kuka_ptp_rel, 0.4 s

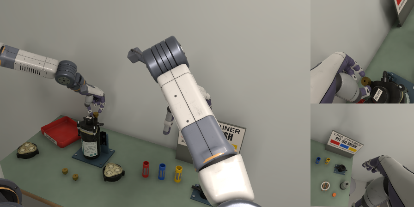R joints 104 53 -69 113 -101 98 -123, 513 -216 474, 0 0 -100, 100 0 0, 96, tips 15 -12 123, 21 106 124, 4 106 125, -13 107 122, -28 104 102. L joints 107 55 -121 98 71 -43 46, 619 284 216, -1 1 -100, -99 15 1, 13, tips 15 -27 124, 16 -66 126, 7 -43 72, -10 -41 64, -22 -40 57. Torso joints 760. Camera 13 -544 875, 66 55 -52, 67 -74 6

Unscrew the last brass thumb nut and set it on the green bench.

R: PTP_REL {A1 -0.27, A2 0.17, A3 -0.10, A4 0.30, A5 -0.19, A6 -0.23, A7 0.13}
L: PTP_REL {A1 -9.01, A2 1.51, A3 11.46, A4 -9.24, A5 29.19, A6 -0.73, A7 -54.22}
L: GRIP(13.0)
L: SET_middle({middle_x 0.1, middle_y 0.1, middle_z 1.5})
L: SET_ring({ring_x 0.0, ring_y 0.8, ring_z 1.0})
L: SET_little({little_x -0.5, little_y -0.1, little_z 1.0})
SET_torso({t1 2.6})
